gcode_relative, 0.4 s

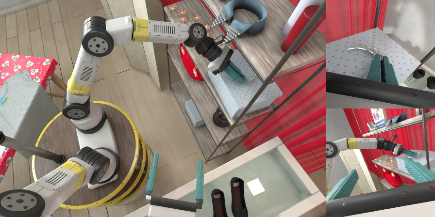R 409 -318 689, 50 87 -7, 86 -50 -7, 110. L 789 -84 536, 53 -68 -51, -79 -61 0, 6. Camera 378 -402 1240, 9 41 -91, 93 -36 -8

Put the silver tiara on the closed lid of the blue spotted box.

T1 G91 G1 X-0.5 Y0.0 Z0.1
T2 G91 G1 X0.9 Y-1.1 Z-0.7 A0.2 B0.2 C-0.1 S0.9
